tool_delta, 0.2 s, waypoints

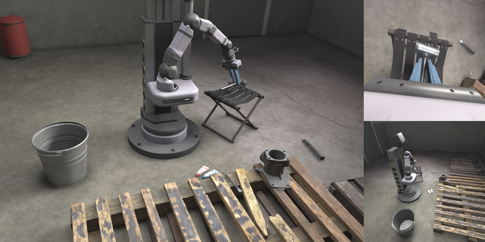R 396 875 1953, 37 92 9, 64 -19 -74, 18. Camera 1221, 2 52 85, 100 -4 0

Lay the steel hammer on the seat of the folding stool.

R501501497500501500482
